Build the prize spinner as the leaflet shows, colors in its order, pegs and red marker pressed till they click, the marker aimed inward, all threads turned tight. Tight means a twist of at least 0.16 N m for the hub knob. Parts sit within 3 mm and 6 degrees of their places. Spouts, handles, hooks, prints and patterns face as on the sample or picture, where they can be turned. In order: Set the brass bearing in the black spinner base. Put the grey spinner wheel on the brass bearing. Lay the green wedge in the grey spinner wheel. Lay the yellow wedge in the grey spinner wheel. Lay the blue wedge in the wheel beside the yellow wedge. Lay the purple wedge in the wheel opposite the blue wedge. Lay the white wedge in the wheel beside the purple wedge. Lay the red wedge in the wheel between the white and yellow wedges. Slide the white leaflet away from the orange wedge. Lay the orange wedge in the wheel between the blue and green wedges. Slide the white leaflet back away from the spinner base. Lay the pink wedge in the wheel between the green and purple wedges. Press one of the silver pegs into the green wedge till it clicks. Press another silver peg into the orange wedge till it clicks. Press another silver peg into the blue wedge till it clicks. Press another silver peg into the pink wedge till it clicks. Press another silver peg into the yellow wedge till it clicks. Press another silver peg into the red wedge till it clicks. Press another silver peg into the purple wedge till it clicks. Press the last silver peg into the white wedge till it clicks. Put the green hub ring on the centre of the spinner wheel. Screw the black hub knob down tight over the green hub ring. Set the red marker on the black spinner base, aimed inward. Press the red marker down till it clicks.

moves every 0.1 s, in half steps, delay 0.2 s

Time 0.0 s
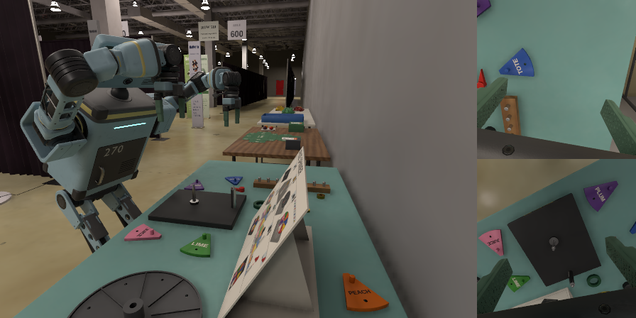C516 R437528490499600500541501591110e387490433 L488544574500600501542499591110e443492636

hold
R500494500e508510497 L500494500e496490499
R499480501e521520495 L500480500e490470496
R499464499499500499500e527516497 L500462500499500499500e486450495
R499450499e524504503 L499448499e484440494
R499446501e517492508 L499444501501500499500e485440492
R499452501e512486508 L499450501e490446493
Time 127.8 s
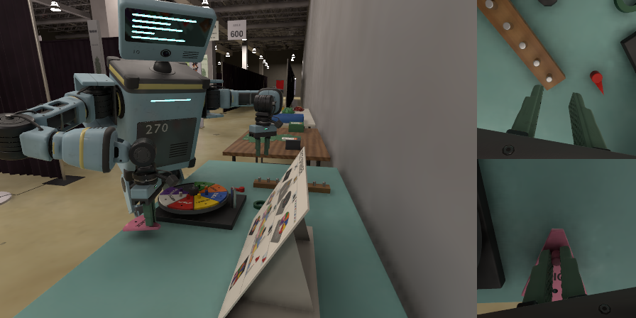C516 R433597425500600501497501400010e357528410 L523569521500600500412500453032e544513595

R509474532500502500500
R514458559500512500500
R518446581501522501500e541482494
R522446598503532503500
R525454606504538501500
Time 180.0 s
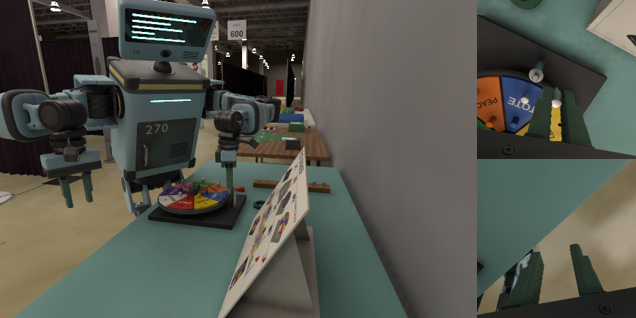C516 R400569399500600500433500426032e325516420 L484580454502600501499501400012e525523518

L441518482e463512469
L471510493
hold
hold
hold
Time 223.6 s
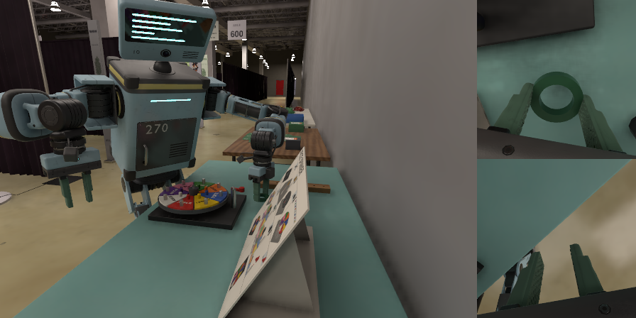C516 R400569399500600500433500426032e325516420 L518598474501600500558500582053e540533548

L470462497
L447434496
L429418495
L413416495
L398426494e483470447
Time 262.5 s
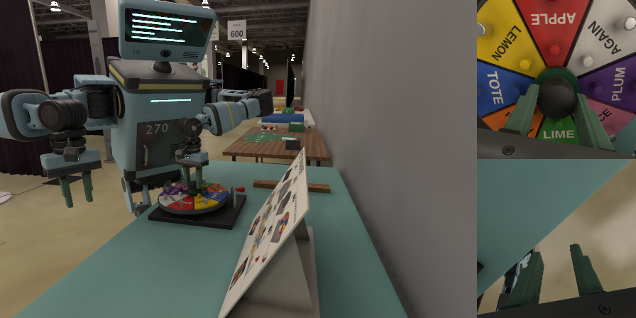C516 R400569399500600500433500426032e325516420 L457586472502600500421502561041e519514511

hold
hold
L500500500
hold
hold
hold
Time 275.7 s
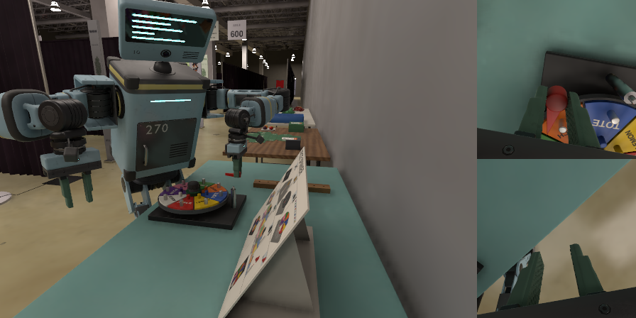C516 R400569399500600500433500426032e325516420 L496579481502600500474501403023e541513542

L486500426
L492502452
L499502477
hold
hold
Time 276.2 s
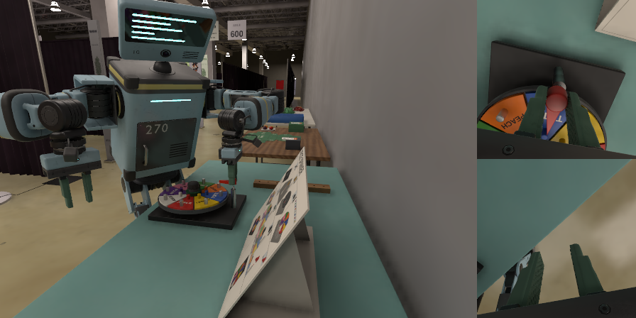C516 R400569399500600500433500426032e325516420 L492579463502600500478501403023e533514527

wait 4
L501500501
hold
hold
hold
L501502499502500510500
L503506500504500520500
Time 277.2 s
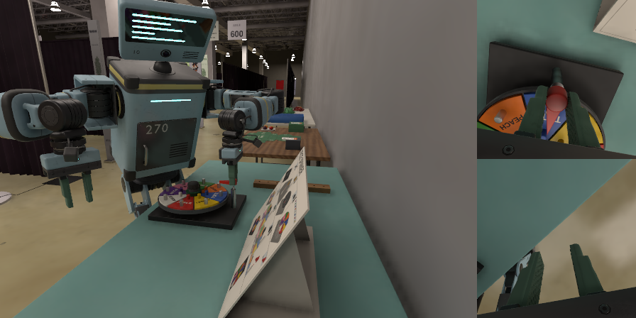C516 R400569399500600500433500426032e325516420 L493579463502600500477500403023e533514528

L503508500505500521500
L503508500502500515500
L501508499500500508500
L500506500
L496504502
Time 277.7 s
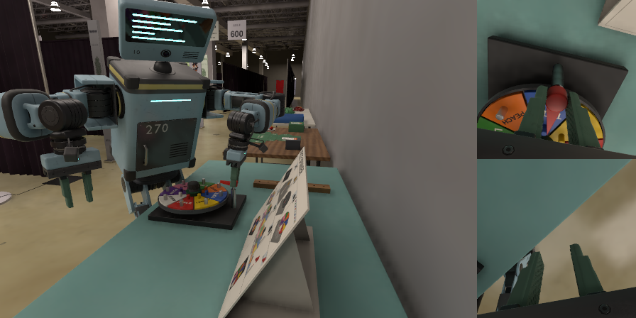C516 R400569399500600500433500426032e325516420 L493581463488599503477500403023e535518530

L493502502501500499500e498492496
L493502502
L493502502500500494500
L496502502497500489500
L496502502495500485500
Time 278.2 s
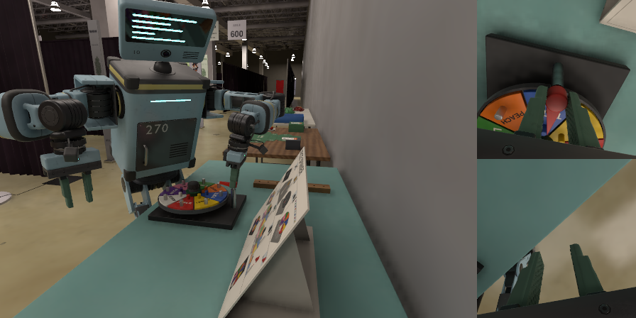C516 R400569399500600500433500426032e325516420 L493581463489599503477500403023e534517529

L499504501498500485500
L500504500499500489500
hold
hold
hold
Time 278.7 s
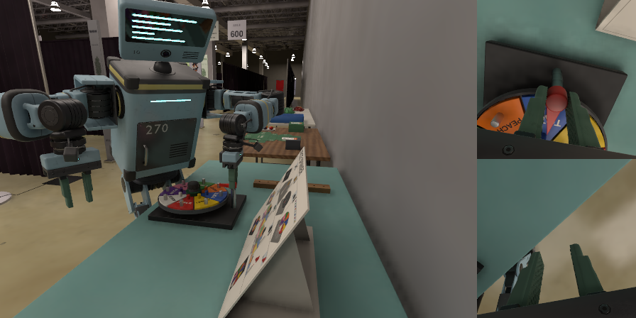C516 R400569399500600500433500426032e325516420 L493582463501600500478500403023e533515527

L501506501
L501512501
L501514501
L500514500
L500518500
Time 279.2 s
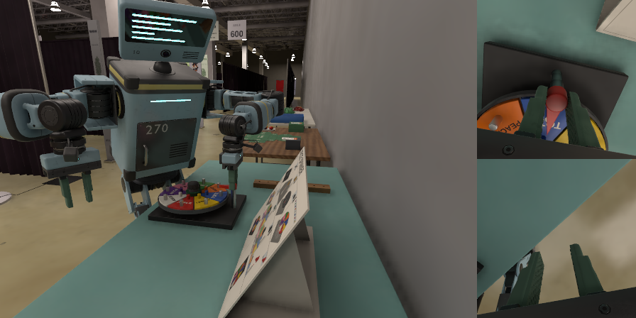C516 R400569399500600500433500426032e325516420 L493583463501600500478500403023e533516527

L501522501
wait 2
L501516501
L501512501
L501506501
L501504501
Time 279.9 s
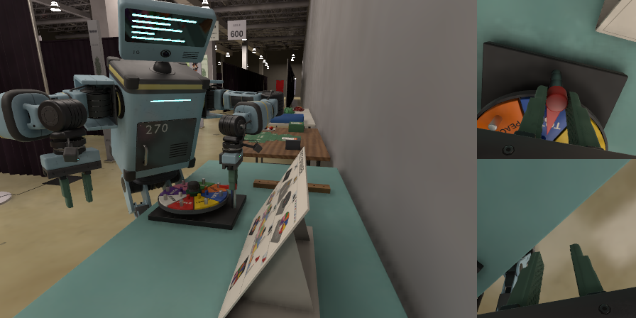C516 R400569399500600500433500426032e325517420 L493583463501600500478500403023e533516527

L501502501
hold
hold
L500502500500500500513
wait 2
L500500500
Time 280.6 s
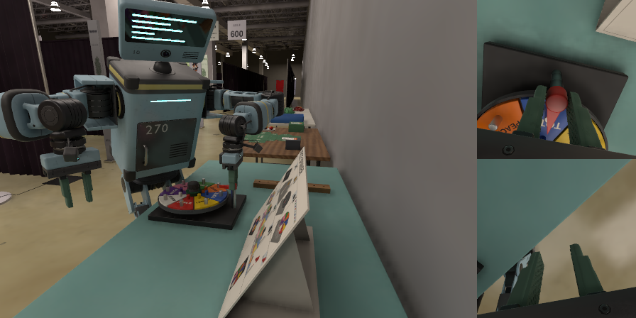C516 R400569399500600500433500426032e325516420 L493583463501600500478500403036e533516527

L500498500
L500494500
L500486500
L501480501
L503478500
L501484499
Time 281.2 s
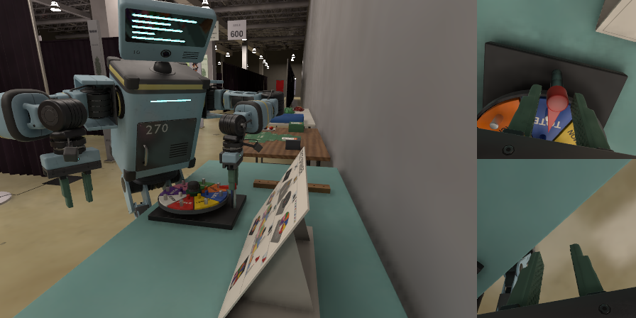C516 R400569399500600500433500426032e325516420 L493581463501600500478500403036e533515528

L501492499
hold
L500498500
L500500500500500500464
hold
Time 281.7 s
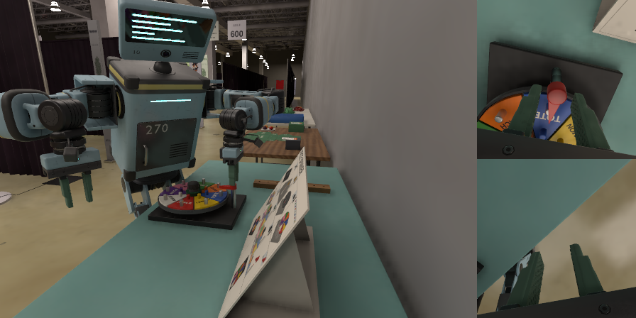C516 R400569399500600500433500426032e325516420 L493578463501600500478500403036e534514528

hold
hold
hold
hold
hold
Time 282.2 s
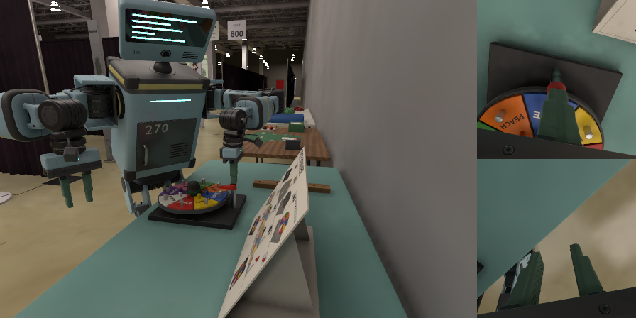C516 R400569399500600500433500426032e325516420 L493578463501600500477500403000e534514528

L500504500
L500510500
L500512500
L500512500
L500516500e497500497
L500520500
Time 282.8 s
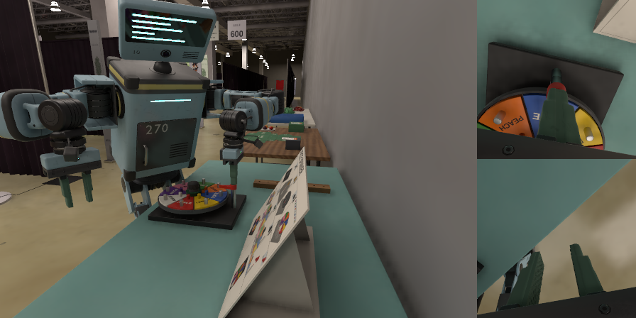C516 R400569399500600500433500426032e325516420 L493579463501600500478500403000e534514528

L500526500
L499528501
L500528500
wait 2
L500518500
L499510501
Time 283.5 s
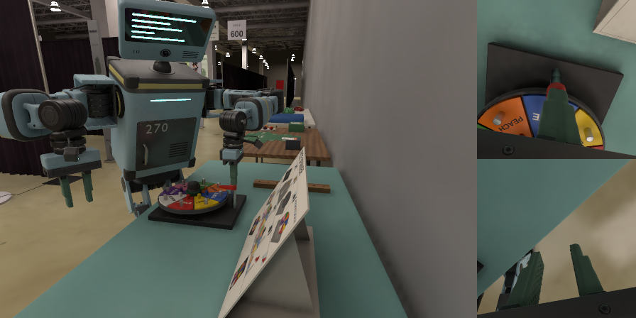C516 R400569400500600500433500426032e325516420 L493580463501600500478500403000e533514528

L499500501
L500490503500500500540
L511480515500500500540
L524470533500500500540
L545458557500498500540
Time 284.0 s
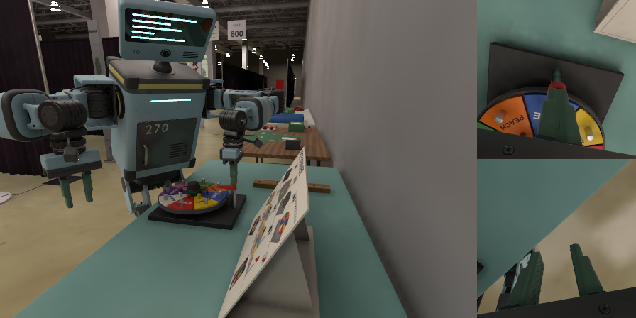C516 R400569399500600500433500426032e325516420 L494578464501600500477501403013e534513529

L562444578499498501540e543466593
L568436589500500503528
L567434590
L565436589
L564440585
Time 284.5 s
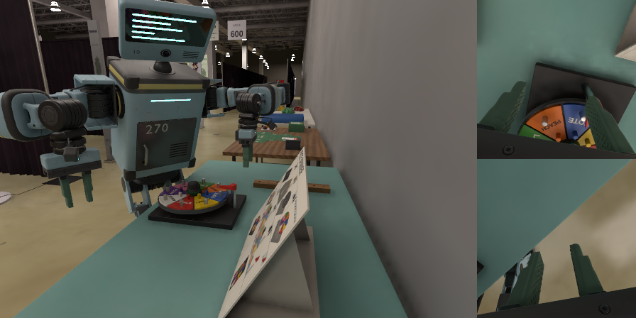C516 R400569399500600500433500426032e325516420 L509563485501600500478500402070e544505554

L552452568e507484585
L535468545e501486555
L517484520
hold
hold
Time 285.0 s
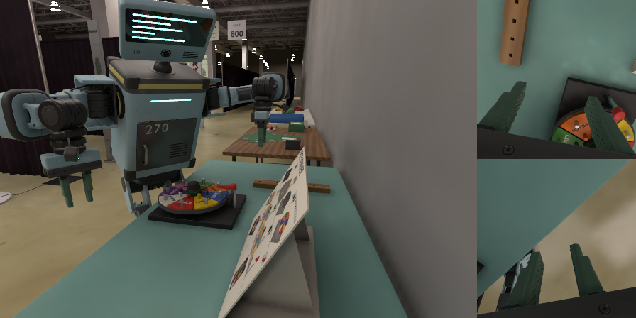C516 R400569399500600500433500426032e325516420 L521552500500600500478500402070e546502573

hold
hold
hold
hold
hold
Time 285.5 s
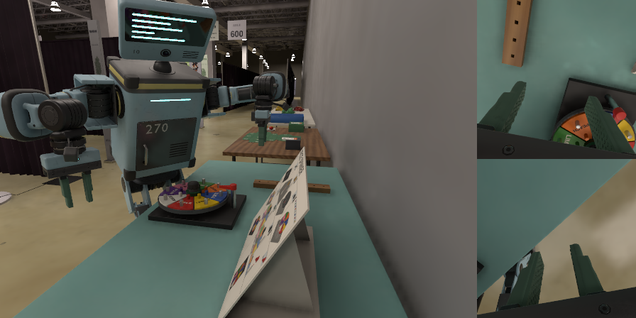C516 R400569399500600500433500426032e325516420 L521552500500600500478500402070e546502573

hold
hold
hold
hold
hold
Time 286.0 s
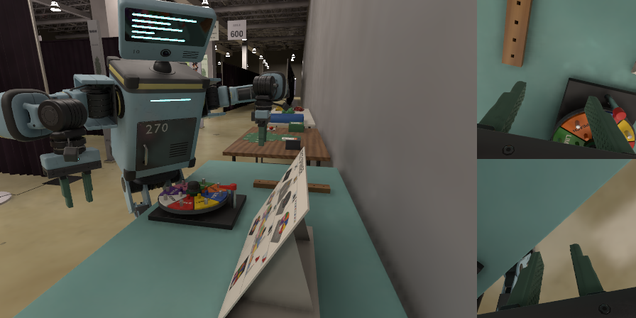C516 R400569399500600500433500426032e325516420 L521552500500600500478500402070e546502573

done
